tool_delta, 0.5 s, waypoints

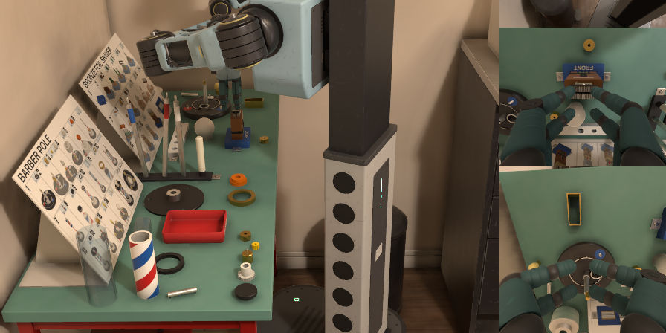R -119 795 2118, 0 100 0, -8 0 -100, 14, tips 19 -15 109, 19 15 109, -19 15 109, -19 -15 109. L -91 787 1880, 2 100 0, -6 0 -100, 21, tips 18 19 131, 19 -18 130, -19 -19 131, -19 19 131. Base. Camera 906, -2 47 88, 100 5 0

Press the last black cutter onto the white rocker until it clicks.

R499499500500500500499t500499500i500500500m500500500r500500500 L499498501500500500504t501501501i500497502m500500500r500499500
